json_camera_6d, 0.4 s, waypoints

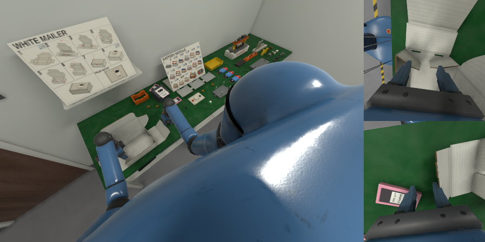R -111 22 945, -13 58 80, -76 46 -46, 43. L -377 205 778, 1 52 85, -63 -66 41, 65. Base. Camera 852, 0 -51 -86
{"right": {"position": [-0.111, 0.022, 0.945], "rotation": [0.637, 0.670, -0.381, -0.759, 0.461, -0.459], "gripper": 0.043}, "left": {"position": [-0.377, 0.205, 0.778], "rotation": [-0.776, 0.544, -0.320, -0.631, -0.657, 0.412], "gripper": 0.065}, "base": [0.000, 0.000, 0.000]}

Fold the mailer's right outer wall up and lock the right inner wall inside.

{"right": {"position": [-0.140, 0.035, 0.911], "rotation": [0.642, 0.656, -0.396, -0.760, 0.478, -0.440], "gripper": 0.046}, "left": {"position": [-0.378, 0.208, 0.784], "rotation": [-0.776, 0.545, -0.318, -0.631, -0.653, 0.419], "gripper": 0.066}, "base": [0.000, 0.000, 0.001]}
